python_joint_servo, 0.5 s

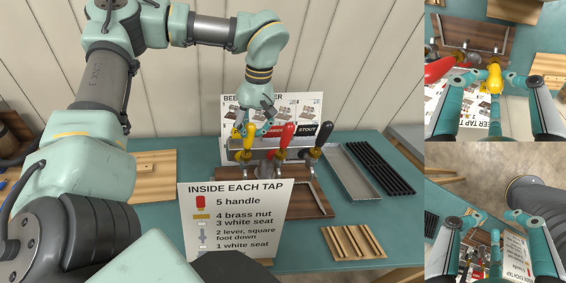R joints 120 54 -98 119 -107 118 63, 396 -259 370, 0 0 -100, -79 62 0, 35, tips 0 -25 147, 22 13 147, -22 13 146. L joints 123 51 -118 105 -102 101 -167, 469 297 316, 0 0 -100, -100 6 0, 27, tips 0 21 146, 19 -11 146, -18 -11 146. Torso joints 388. Base. Head 45 42. Camera 85 59 670, 52 53 -67, 71 -71 0
right.servo_j([2.093, 0.950, -1.711, 2.079, -1.866, 2.056, 1.099])
right.gripper.move(0.035)
right.move_thumb(0.000, -0.025, 0.147)
right.move_index(0.022, 0.013, 0.147)
right.move_middle(-0.022, 0.013, 0.146)
left.servo_j([2.140, 0.890, -2.060, 1.833, -1.785, 1.755, -2.911])
left.gripper.move(0.027)
left.move_thumb(0.000, 0.021, 0.146)
left.move_index(0.019, -0.011, 0.146)
left.move_middle(-0.018, -0.011, 0.146)
torso.move(0.388)
base.move(0.000, 0.000, 0.000)
head.move(0.784, 0.732)

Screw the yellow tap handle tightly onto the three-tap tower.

right.servo_j([2.090, 0.951, -1.711, 2.081, -1.867, 2.054, 1.101])
right.move_thumb(0.000, -0.026, 0.147)
right.move_middle(-0.023, 0.013, 0.147)
left.servo_j([2.120, 0.897, -2.034, 1.832, -1.800, 1.771, -2.297])
left.gripper.move(0.034)
left.move_thumb(0.000, 0.024, 0.146)
left.move_index(0.023, -0.013, 0.146)
left.move_middle(-0.021, -0.012, 0.147)
torso.move(0.389)
